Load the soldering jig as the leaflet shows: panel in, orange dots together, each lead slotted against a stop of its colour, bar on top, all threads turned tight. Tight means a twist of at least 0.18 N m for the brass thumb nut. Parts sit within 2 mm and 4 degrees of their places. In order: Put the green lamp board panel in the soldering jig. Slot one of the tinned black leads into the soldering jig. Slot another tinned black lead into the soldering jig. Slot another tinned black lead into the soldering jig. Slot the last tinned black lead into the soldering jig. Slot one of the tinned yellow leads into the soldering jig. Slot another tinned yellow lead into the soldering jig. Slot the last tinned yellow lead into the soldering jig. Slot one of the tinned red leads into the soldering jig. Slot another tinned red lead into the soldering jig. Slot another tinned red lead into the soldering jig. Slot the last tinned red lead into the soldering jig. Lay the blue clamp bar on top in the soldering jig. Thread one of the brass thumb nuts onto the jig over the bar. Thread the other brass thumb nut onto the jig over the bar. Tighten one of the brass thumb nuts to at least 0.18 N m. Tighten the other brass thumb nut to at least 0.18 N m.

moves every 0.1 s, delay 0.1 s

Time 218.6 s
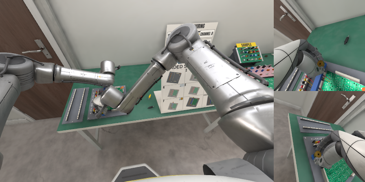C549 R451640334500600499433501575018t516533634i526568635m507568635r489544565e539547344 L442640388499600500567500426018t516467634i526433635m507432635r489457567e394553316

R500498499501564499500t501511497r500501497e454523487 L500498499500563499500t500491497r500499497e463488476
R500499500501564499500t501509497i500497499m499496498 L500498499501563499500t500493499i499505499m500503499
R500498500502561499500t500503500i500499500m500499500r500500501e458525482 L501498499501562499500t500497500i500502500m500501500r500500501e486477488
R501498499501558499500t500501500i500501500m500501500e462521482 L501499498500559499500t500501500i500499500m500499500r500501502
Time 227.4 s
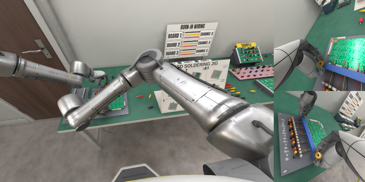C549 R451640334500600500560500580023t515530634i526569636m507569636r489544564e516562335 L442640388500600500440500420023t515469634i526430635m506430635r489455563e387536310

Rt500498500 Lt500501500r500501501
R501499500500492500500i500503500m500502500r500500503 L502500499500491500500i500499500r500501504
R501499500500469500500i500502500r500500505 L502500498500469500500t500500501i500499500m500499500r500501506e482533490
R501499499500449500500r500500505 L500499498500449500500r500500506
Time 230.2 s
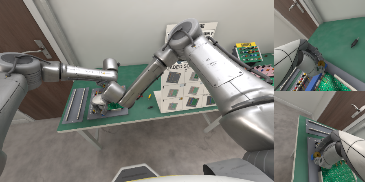C549 R450640335500600500410501543016t515532634i527565635m508564635r489545562e544542345 L441640388500600500591500458016t516467635i527435635m507434635r489455562e404556321

R498498500500532501500t504540481e485512498 L498498502501532500500t505459480
R498499500500532501500t504541481i496482493m498485493r500502499 L498498502501532500500t505459480r500498499
R498499501501531500500t504541481e478509497 L498498503500531500500t505459480e480491488
R499498502501531499500t505541480i496484493 L498498503500531500500t505459480
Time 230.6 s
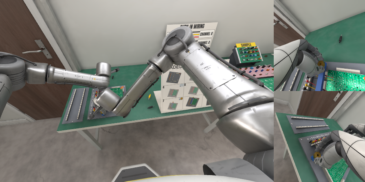C548 R450640335500600499440500580016t515532634i527564635m507564635r489546560e538548344 L441640389500600500560500420016t516467634i526435635m507435634r489453560e393552316

R500498502501532500500t505541480e475508494 L499498503501532500500t505459480
R500499502501528500500t505541481m499484492 L499498502501528500500t505459480
R500499502501516500500t505541481 L499498502501517500500t505458481m499515493
R500498501t502526491i498490497m499490496 L499498502t503474491i498510497m499509496
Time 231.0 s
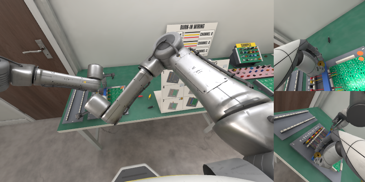C548 R450640335500600499472500596016t515532634i526564635m507565635r489547560e532551343 L442640389500600499529500404016t516467634i526435635m507435634r489453560e388551313

R501498499t500505499i500499500m499498500 L500498500t500495499i500502500m500502500
R501499498t500500499i500501500m499500500 L500498498t500500499i500500499m501500500
R501499498t500500499 Lt500500499i500500499m501499500
R501499498500501500500t500500499i500501500m500500499
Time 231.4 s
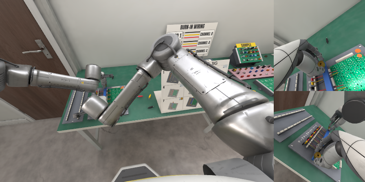C549 R450640334500600500476500597019t515530634i527565635m507566636r489547560e530551342 L442640389500600500524500403019t515469635i527433635m507435635r489453560e387550311

Ri500501500m500501499 L502498498t500499500i499500500m500498500
Rt500497500i500504500m501503499 Lt500502500i500497500m500495500
Rt499495501i500509500m501508500r500498504 Lt499506500i499492500m500491500r500502504
Rt499496500i499509500m500509500r500499505 Li499490500m500490500r500501505
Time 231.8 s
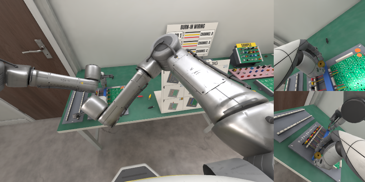C549 R451640334500600500477500597022t515529634i527567635m507568635r489547560e530551342 L442640388500600500523500403022t515470634i526431635m507432635r489453560e387550311

Ri499505500m500505500r500499506 Lt500503500i499494501m500495501r500501506
R501499499t500501500r500499506 Lt500499500i500500501m500500501r500501506
Rt500501500m500499500 Lt500499500
Rr500498504 Lr500502504
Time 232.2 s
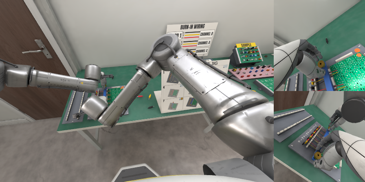C549 R451640334500600500477500597034t514525634i526575635m507576635r489545567e530551342 L442640388500600500523500403035t514475634i525423636m507423635r489455567e386550311

Rr500499502
hold
hold
R501499499500480500500t500502500i500498500m500498500 L501499499500480500500t500499500i500501500m500501500e515504511
R501499499500460500500t500505499e530487509 L502499499500459500500t500495499i500503499m500503499r500500499
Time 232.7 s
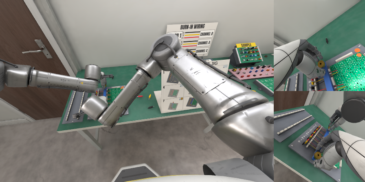C549 R451640334500600500477500597033t515526634i526575635m507575635r489543571e530551342 L442640388500600500523500403033t514474634i526425636m507425636r489457571e386550311

R503499500500449500500t500501500i500500501m500500501e537482509 L504498500500449500500t500498500i500502500m500502500r500499500
R503499500500447501500t500503500i500499500m500499500 L504498500500448501500t500497500i500502500m500502500
R502499500500447501500t501510498i499495499m499495498r500500498e528482504 L501499499500448501500t500501500i500499500m499500500r500500501e543516521
R501499500500451501500t500499501i500497500m500498500r500500501 L501499498500451501500t500499500i500502500m500502500
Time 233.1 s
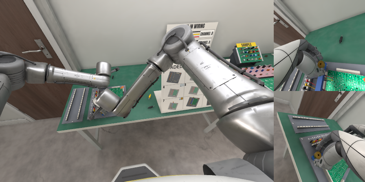C549 R450640334501600500424500565029t515529634i526574636m507574635r489543571e542545344 L442640388501600500576499435028t515471634i526427635m507427635r489456571e398554318

R501498500499468500500i500496501m500496501r500500501 L501498498500468501500t501496500i500505500m500505500
Ri500497500m500497501
R500498499t500499500i500494500m500495500 Lt501496500i500505500m500505500
R500498498500500501500i500498500m500495500 Lt500501500i500501500m500505500
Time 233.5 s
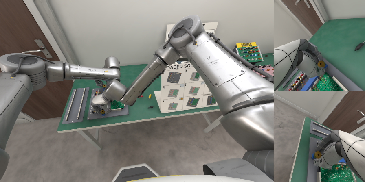C549 R450640334501600500403501524024t515528635i525569636m507569636r489543571e545539344 L442640388500600500597500476021t515469634i526431636m507431635r489457572e408558322

R501499499t501506499i500498499m500498499 Lt500499500i500501500m500501500
Rt502518495i499493497m500493496r500500498 Lt502484495i499508497m499506496r500500498
Rt503530489i498486494m499487493r500500497 Lt503469489i497515495m499513493r500500497
Rt504538483i497480492m499482491r500500497 L501499499500499500500t503471489r500500497
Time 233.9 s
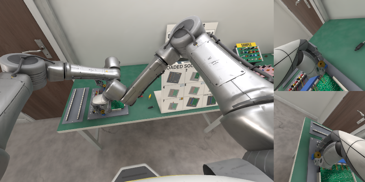C549 R451640334500600500403500524019t516532634i526567635m507567635r489544571e546540345 L442640388500600500597500476019t515468634i526433636m507433635r489457571e408558322

R498498499t504537483m499482491r500500497 L498499499t503472490i497515495r500500497
R496498500500502500500t504536484m499482491r500500497 L496499500500502500500t503472489m500513494r500500497
R496498500500510500500t504537483r500500497 L496499500500510500500t503471488r500500497e495495499
R497498500500519500500t504538483i496483493r500500497 L497499500500519500500t503466486i498516494m499514494r500500497
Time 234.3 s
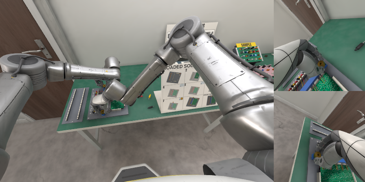C549 R450640334500600500404500526016t516532634i527564635m507565634r489544566e545540345 L441640388500600500597500474017t516467634i525434635m507435634r489457566e407557322

R498498501500525500500t505539482m499484492r500501497 L498499501500525500500t504462483i498518493m499516493r500499497
R498499501501525500500t505539482r500501497 L498499501500525500500t504461482i497519492r500499497
R498499500501517500500t505539482r500501497 L498499501500517500500t504460481m500513493r500499497
Rt505539482r500501498 Lt504461481r500499498
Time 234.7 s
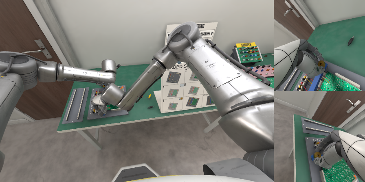C549 R450640335500600500415500552016t515532634i526564634m508565634r489544563e544544345 L441640388500600500586500449015t516467634i526434635m506437634r489456563e402555320

Rt505540482 Lt504461482i497520492
Rt505540482r500502499 Lt504462482m501512494r500498499
R498498501500503500500t505540482e498498500 L498498502501503500500t504462482
R499498501500515500500t505540482i496485494e492502499 L499498503501514500500t504462482
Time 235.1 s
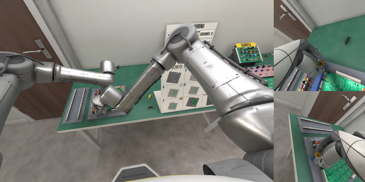C549 R450640335500600500417500556016t515532634i526564634m508565634r489546561e544545345 L441640388500600499583500444015t516467634i526434635m505438634r489454561e400555320

R499499501501527500500t505540482 L500498503501526500500t504461482
R499499501501534500500t505540482e479511496 L500498504501534500500t504461482i496519492e479491489
R500498501501536500500t505540481i497484493 L500499502500536500500t504461482i496518493e477493487
R498499500501536500500t505540481i498482493m498488494 L499499502500536500500t504461482i497516494m500515493
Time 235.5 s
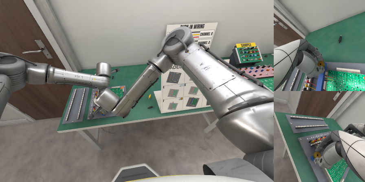C548 R450640335500600500438501578016t515531634i525565635m508563634r489547560e539547344 L442640389500600500563500422016t516468634i526436635m506435635r489453560e395553317

R499499501501534500500t505540481 L497499501500534500500t503461482i497513495m499518491e478494485
R500499501501523500500t505540481i497484493 L497499500501522500500t503461482i498511495m499519491
Rt503531489i496488496m499490496 L495499500501509500500t503471488i498508496m499515493
R498498499t501510497i498495498m500498499 L494499499t501490497i500502499m500505498
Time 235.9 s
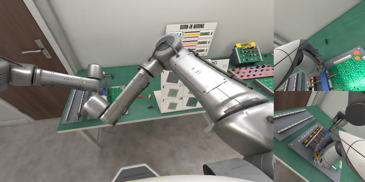C548 R451640335500600499475500597015t516532634i527565635m507562633r489547560e531551343 L443640389500600500525500403012t516466634i524442633m506433635r489453560e388551313

R499498497t500499500i500499500m501502501 L495499497500501500500t500502500i501498501m501500500
R499499496t500499500m501503500 L495499496m501500500
Rt500499500i500499499 Lt500501500i500499500m500499500
Ri500500499m500502500 L497499497
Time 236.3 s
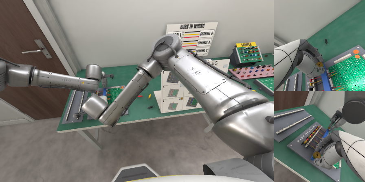C549 R451640334500600500477500597019t515530634i527566635m507564634r489547560e531552342 L443640389500600500524500403017t515469634i526439634m507431636r489453560e387550311

Rt500498499i500502499m500503500 Lt500502499i499498499m500498499
Rt499495500i499506500m500508501r500499503 Lt499506500i500492500m500494499r500502503
Ri499509500m500510501r500497506 Li500488501m500493499r500503507
Rt500498501i499506501m499508501r500497507 Lt499503501i499488501m500496500r500503507
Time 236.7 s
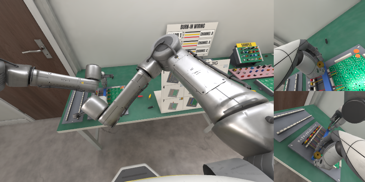C549 R451640334500600500477500597026t515527634i527569635m507569634r489547561e531552342 L443640388500600500523500403024t515471633i526434634m507428635r489454561e387550311

Rm499503500r500498507 Li499494501m500500501r500501506
Rt500501500m500499500 Li500499500m500501500r500500504
Rr500500503 Lr500500503
Rm500499500
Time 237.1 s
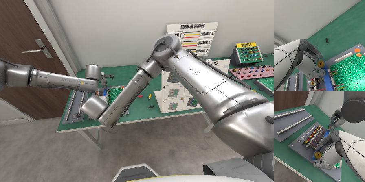C549 R451640334500600500477500597034t514525635i526576636m507576635r489543570e531552342 L442640388500600500523500403034t514474634i525423635m507424636r489456569e387550311

Li500501501
R500499499500497500500t500502500i500498500m500499500 L501499499500497500500t500498500i500500501m500501500
R500499499500480500500t500504500i499498500e513490504 L501499499500480500500i500503500m500502500e514504509
R501499500500461500500t501510498i499495499m500496499r500500498 L501499499500461500500t501493499m500503500
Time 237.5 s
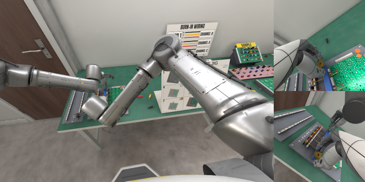C549 R451640334500600500473500596031t515527634i526574636m507575635r489543571e531552342 L442640388500600500527500404032t515473634i526424636m507425635r489457571e387550311

R503498500500451500500t500501500i500499500m500499500r500500501e537483509 L502498499500451500500t501488498i499505499m500505499r500500497e536512522
R503499500500448501500t500498500r500500501e534484506 L502499499500448501500t500501500i500501500m500501500r500500501
R501499500500448501500t499496501 L501498500500448501500i500499500r500500501
R501499500499451501500t500500501i500498500m500499500 L501499499500451501500t500503501i500500501m500500501e542514518
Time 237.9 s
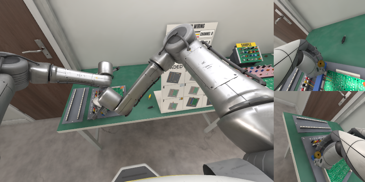C549 R450640334501600501414500550028t515529634i526573636m507573635r489543571e544543345 L442640388501600501587499450026t515470634i525428635m507428635r489457571e402556320

R501498500499468501500t501505500i500495500m500496500 L501499498499468501500t500501500i500504500m500504500
Rt501506500i500495500m500496500 Lm500505500
R500498498500497500500t501506500i500495500m500496500 L500498498500497501500i500505500m500505500
R500498498t500501500i500499500m500496501 Li500505500m500505500
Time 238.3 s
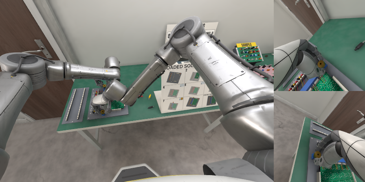C549 R451640334500600500403500524021t515532635i526569636m507569635r489544571e546540344 L442640388500600500597500477023t515471634i526431635m507432635r489457571e408557322

Rm500498500 Lt500497499i500501499m500501499
Rt502518494i499492497m500494497r500500499 Lt501484496i499506497m499506497r500500498
Rt504532488i497484495m499488494r500500497 Lt503471490i498513495m499512494r500500497
R500499499t504532488m499488494 L501499499t504463484i497519493m499518491r500500497
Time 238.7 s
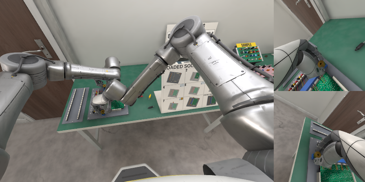C549 R451640334500600500403500524018t516533634i526568635m507568635r489544570e546540344 L442640388500600500597500477017t516467633i526432635m506434635r489457569e409557322

R498499499t503530489i497485495r500500497 L498499500t504465485r500500497
R496499500500502500500t503530488i498484494r500500497 L496499500500502500500t504465485i496520493m499519491r500500497
R496499501500510500500t504535485i498483493m500487494r500500497 L496498501500510500500t504465484r500500497
R497499501500520500500t505539482i497482493m500486493r500500497 L497499501500520500500t504463483m500516492r500500497
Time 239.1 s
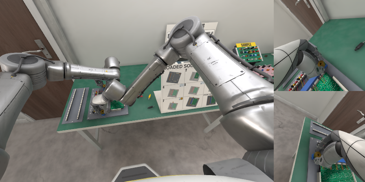C549 R450640334500600500403500526017t516533635i526566635m506566634r489544567e545540345 L441640388500600500597500475016t516467634i525434635m506436634r489457566e408558322

R497499501500525500500t505542480i496482493m499485493r500501497e494510500 L498499500500525500500t504463483i498518493r500499497
R497499501501525500500t505542480r500501497 L498499501501525500500t504463483r500499497
R498498501501516500500t505542480r500501497 L499499502501516500500t503463483i498519492m499514493
Rt505542480i497484494 Lt503462483m499512494r500499498
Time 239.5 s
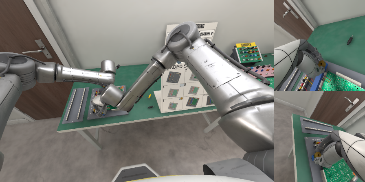C548 R450640335501600500416501555015t516533635i526564635m505565634r489545563e544543345 L441640388500600500584500446015t516467634i524433635m507438634r489456562e402556320

Rt505542480i497485494r500501498 L500498503500502500500t503462483
Rt505542480 Lt503462482r500498499
Rt505542479r500502499 Lt503462482
R498499502501504501500t505542480 L500498502501503500500t503462482
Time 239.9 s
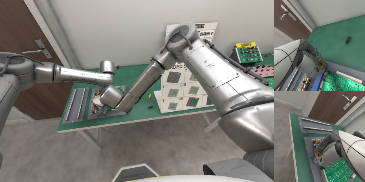C548 R450640335501600500417501556015t516533635i527564635m505565634r489546560e543544345 L441640388500600499583500444015t516468634i524433635m507439634r489454561e400555320

R498499502501515501500t505541480 L500498503501515500500t503462483e491496496
R499498502500527500500t505542480 L501498504501527500500t503463483
R498499502500534500500t505542480m501487494e478509497 L501498505500534499500t503462483m499511495e479492489
R498499503501536500500t505542479i495483493 L503498505500536499500t503462482i499520492m499508496e479492488
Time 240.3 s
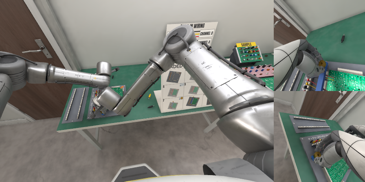C548 R450639335500600499438501578014t516533635i527563634m505565634r489547560e540547345 L441640389500600499563500422013t516467634i524433635m506442633r489453560e394553317

R500499504501536500500t505542480i496486494 L504498505501536500500t502462482m500506497e481492489
R502499504501534500500t504541480m499484492 L505497505501534500500t502462482m501504497e482495489
R502499504501523500500t505542480 L505497504501523499500t502463483e488496492
R503499504t503532487i497491496m499487494 Lt501472489i497515495m500502499
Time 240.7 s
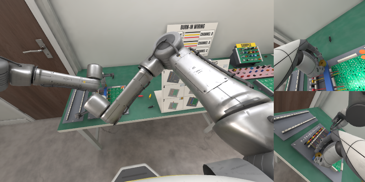C548 R450639335500600499473501596014t516534634i526561634m506568635r489547560e533550344 L441640389499600499528500404011t516466633i527433635m506444632r489453560e389550314

R505498502t501511497i499499499m501495498 L507497501t500490498i498506499m499500500
R506499500t500499500i501502501m501500500 L508497500t500501500i499500500m500499500
R505499500t500499500i501502500m501500500 L508497499t500501500i500500499m500498500
Rt500499500m500501500 Lt500501500
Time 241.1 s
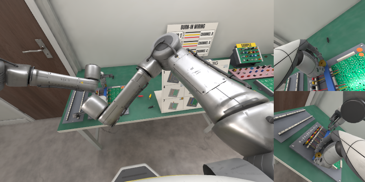C548 R451640334500600500476500597018t515532635i527563634m507569635r489547560e531551342 L441640389500600500524500403014t516468634i526431636m506444632r489453560e388550312

Rt500499500i500501500 Lt500501500i500500499m500498500
Rt500498500i500503500m500503500 Lt500503500i500498500m500496500
Rt499494499i500508500m500506500r500498504 Lt499507500i500494500m501487501r500501503
Rt499494499i500511500m500507500r500499505 Lt499508500i500492500m502481502r500501506
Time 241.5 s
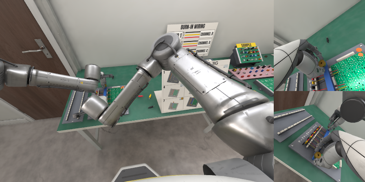C549 R451639334500600500477500597023t515529635i528566634m507571635r489547560e531551342 L442640388500600500524500403019t515470633i526429635m505440632r489453561e387550311

Rt499497500i498509501r500499506 Lt499503500i499495500m502481502r500501506
Ri498504501m500501500r500499506 L501499499i499499501r500501506
Rt500501500i499500500m500498500r500499505 Lt500498501i500502501m500500501r500502505
Ri500499500r500498504 Lm500505501
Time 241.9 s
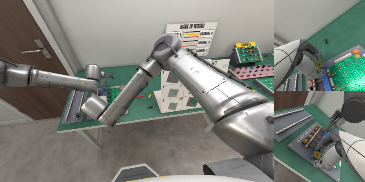C549 R451639334500600500477500597034t514525634i526576635m507576635r489545569e530551342 L442640388500600500524500403036t514475634i526424636m507420635r489456569e387550311

Ri500499500 Li500501500
Lr500500501
R502497499 L501497499
R502489499 L501488499
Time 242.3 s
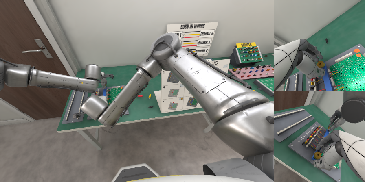C549 R451639334500600500477500597033t515526634i526575635m507575635r489543571e530551342 L442640388500600500524500403033t515474634i526425636m507425636r489456571e387550311

R504481501500499500500 L498479499
R516479511500493500500 L484472499
R531482521500486500500e547477510 L469471499500503500500e480478483
R542487530500481500500e562478509 L458470499500512500500e472474474
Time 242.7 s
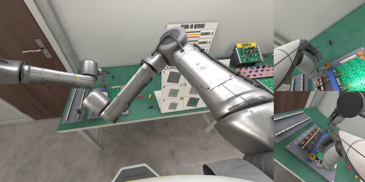C549 R455633337500600500471500596033t515526634i526575635m507575635r489543571e535546343 L438632388500600500523500403033t515474635i526425636m507425635r489456571e384546309

R546490532500479500500e568481505 L454471497500521500500e469474468
R547492533500479500500e570485500 L451473494499527500500e471471465
R545492531500480500500e565485496 L451476492499529500500e479469469
R538494526500483500500e552488493 L459483491500526500500e488472478
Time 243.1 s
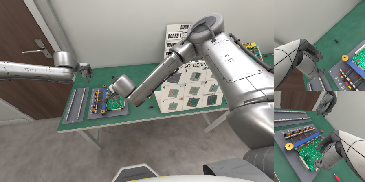C549 R473629350500600501445500583033t515526634i526575635m507575635r489543571e561538345 L419621387500600500493500400033t515474635i526425636m507425635r489456571e372534296

R530495520499487500500e538490493 L468490490500521500500e497474487
R524496517499489500500e529492493 L474495489500519500500e508470498
R524496517500489501500e526490493 L474497489500518500500e510473500
R526495518500489501500e525488492 L475503487500518501500e498497495
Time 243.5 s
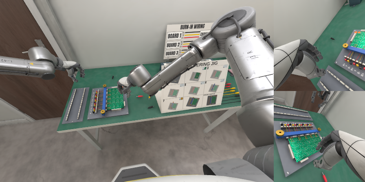C549 R484628359500600500429500571033t515526634i526575635m507575635r489543571e579534342 L405618383501600500463500407033t515474635i526425636m507425635r489456571e369523289

R528495519500488500500 L479513482500519501500e482527487
R527495519500488500500 L481517479499520500500e476542483
R523495517500489500500 L484517481500517500500e481537485
R518496513500492500500 L490514486500512500500
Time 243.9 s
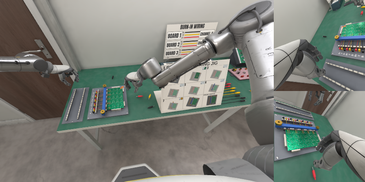C549 R495626367500600500418500558033t515526634i526575635m507575635r489543571e589528338 L395622377500600500440501420033t515474635i526425636m507425635r489456571e363528283

R511498506500496500500 L497508492500507500500
R505499501
hold
R501499499500500500500
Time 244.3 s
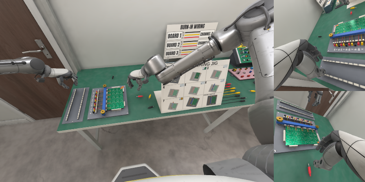C549 R499625369500600500415500553033t515526634i526575635m507575635r489543571e591525337 L394626374500600501433501425033t515474635i526425636m507425635r489456571e360535280

hold
hold
hold
hold
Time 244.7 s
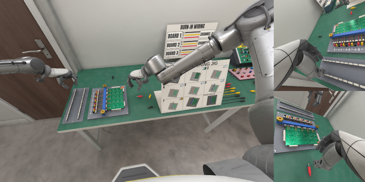C549 R499625369500600500415500553033t515526634i526575635m507575635r489543571e591525337 L394626374500600501433501425033t515474635i526425636m507425635r489456571e360535280

hold
hold
hold
hold
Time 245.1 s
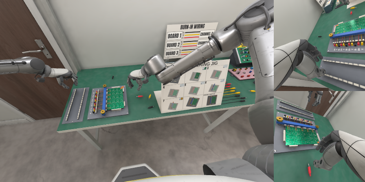C549 R499625369500600500415500553033t515526634i526575635m507575635r489543571e591525337 L394626374500600500433501425033t515474635i526425636m507425635r489456571e360535280

done
